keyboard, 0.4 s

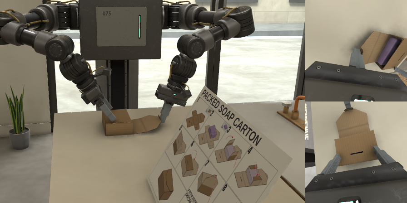R -141 487 1306, 57 81 13, 22 0 -98, 101. L 48 524 1346, -33 94 -7, -92 -34 -21, 0. Base. Camera 550, 1 32 95, 100 -2 0

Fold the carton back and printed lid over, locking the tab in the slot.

L> a45 r53 s9 k2 j8
